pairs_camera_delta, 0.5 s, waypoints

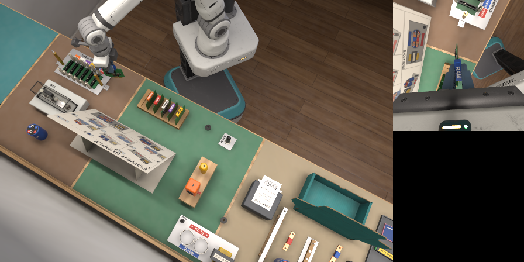R -333 -247 1174, 0 32 95, 7 -94 32, 11. Base. Camera 2080, 0 -31 -95

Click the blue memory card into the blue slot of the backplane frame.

position x=-65 y=-25 z=+8 rotation rx=+0.0 ry=+17.7 rz=+53.3 grip=-10 | base forward=+0 left=+0 turn_left=+0.0
